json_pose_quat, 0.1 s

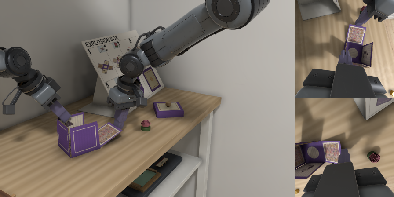R 382 -93 36, 15 24 -96, 65 -76 -9, 0. L 328 57 88, 35 -45 -82, -81 -59 -2, 1. Base. Camera -436 -154 410, 94 -4 -33, -4 -100 0
{"right": {"position": [0.382, -0.093, 0.036], "rotation": [0.090, -0.931, -0.336, -0.111], "gripper": 0.000}, "left": {"position": [0.328, 0.057, 0.088], "rotation": [0.125, 0.849, -0.437, 0.268], "gripper": 0.001}, "base": [0.000, 0.000, 0.000]}

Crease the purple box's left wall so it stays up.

{"right": {"position": [0.375, -0.084, 0.048], "rotation": [0.156, -0.934, -0.308, -0.093]}, "left": {"position": [0.329, 0.055, 0.088], "rotation": [0.126, 0.849, -0.434, 0.272], "gripper": 0.000}}
